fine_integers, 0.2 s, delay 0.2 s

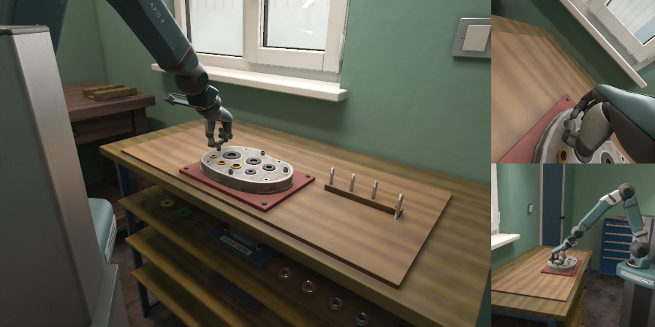R 399 -352 62, 0 0 -100, 67 -74 0, 1, tips 18 35 106, 19 56 107, 7 45 65. Base. Camera -421 -224 385, 88 -22 -41, -24 -97 1
39885,-35220,6184,-29312,-11277,-4,86,1788,3455,10601,1892,5618,10742,665,4463,6511,0,0,0

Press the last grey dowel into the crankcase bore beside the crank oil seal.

39725,-35012,4496,-29299,-11273,4,0,2069,5630,9203,2363,3511,9239,665,4492,6245,-1,0,-3
